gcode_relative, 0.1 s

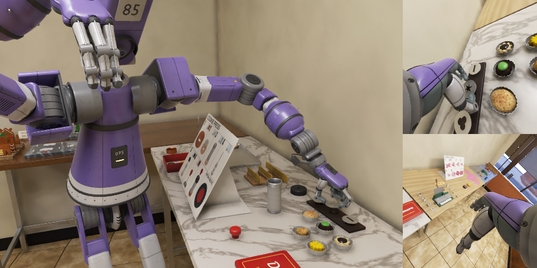R 501 -154 515, 0 0 -100, 100 0 0, 96, tips 15 -12 123, 21 106 124, 4 106 125, -13 107 122. L 414 557 36, 0 1 -100, -94 -33 0, 24, tips 16 -20 106, 17 -74 108, 6 -44 67, -10 -42 59. Base. Camera 1014 -297 559, -82 51 -26, 54 84 -4

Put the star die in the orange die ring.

T2 G91 G1 X-1.3 Y-16.3 Z16.5 A0.0 B0.0 C0.0 S9.0
